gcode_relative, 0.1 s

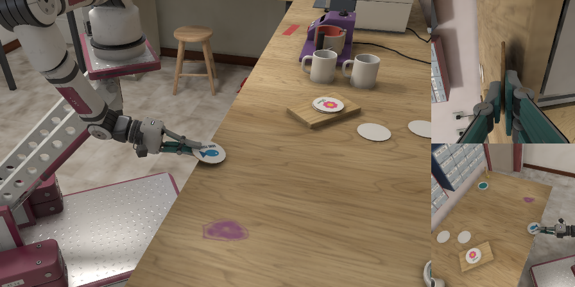R 344 -389 26, 87 -42 -26, -23 12 -97, 3. Camera 117 -1203 630, 27 77 -58, 94 -34 -2

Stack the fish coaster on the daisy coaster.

G91 G1 X0.9 Y0.4 Z9.8 A0.0 B0.0 C0.0 S0.0
